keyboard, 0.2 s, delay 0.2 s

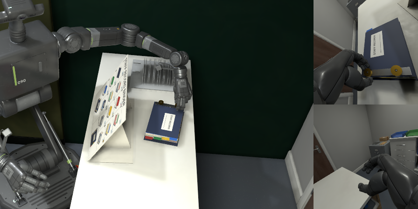R -288 1182 849, 84 53 10, 29 -29 -91, 35, tips 15 22 124, 24 72 125, 7 72 125, -10 40 66, -21 39 60. L 215 1327 1438, 1 100 0, -26 0 97, 27, tips 16 -25 124, 24 -68 126, 6 -67 125, -10 -41 60, -22 -40 55. Base. Camera 1383, 6 68 73, 100 -9 0

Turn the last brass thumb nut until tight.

R> x1 L> a1 s1 q11 x1 ring 0 0 1 little -1 1 1
